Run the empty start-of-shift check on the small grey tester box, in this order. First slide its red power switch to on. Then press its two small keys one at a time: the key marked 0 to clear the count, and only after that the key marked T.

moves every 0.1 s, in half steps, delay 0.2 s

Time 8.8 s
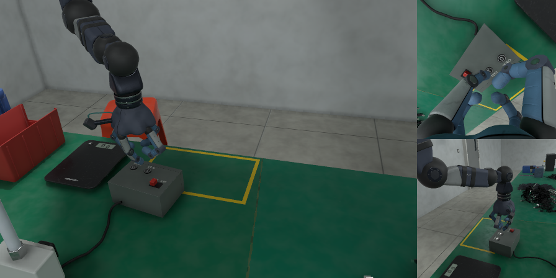C532 R448620425500600500550500586007t500500647i523500609m500523608r477500608e411547482

R495526506
R498522502
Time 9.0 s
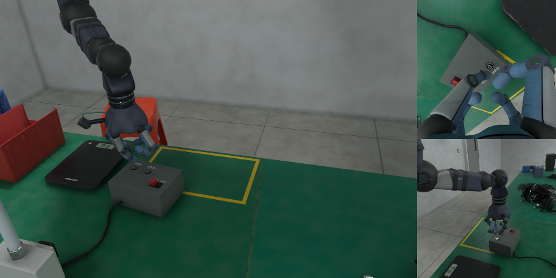C532 R444623428500600500550500587007t500500647i523500609m500523608r477500608e410548484

R500512500
R500504500
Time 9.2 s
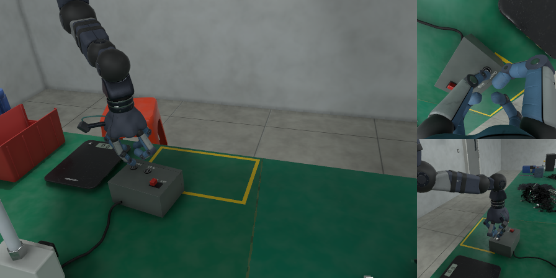C532 R444626428500600500550500587007t500500647i523500609m500523608r477500608e410548484

hold
hold
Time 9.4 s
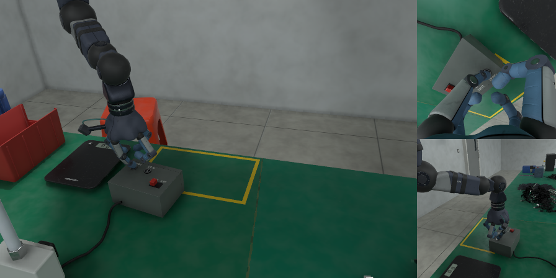C532 R444627428500600500550500587006t500501647i523500609m500523608r477500608e410548484

R504488500t500499500
R510476495
R531478485
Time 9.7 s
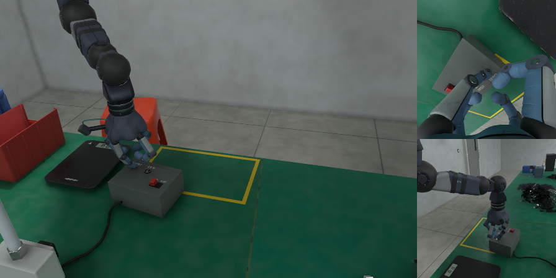C532 R444627428500600500550500587006t500500647i523500609m500523608r477500608e410548484

R550486476
R544500478
